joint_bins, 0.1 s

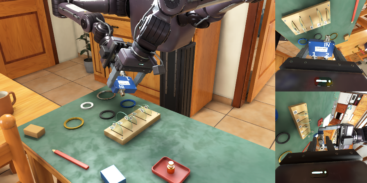R joints 95 28 -98 112 -20 -16 -10, 490 168 167, 39 82 -42, -14 51 85, 31. L joints -43 125 44 102 -47 38 35, 532 211 152, 14 -51 -85, 91 -27 31, 80. Torso joints 622. Camera 1025 718 486, -66 -60 -46, -66 75 -3

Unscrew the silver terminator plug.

118 128 138 128 122 125 167 72 128 128 128 128 128 128 128 161 128
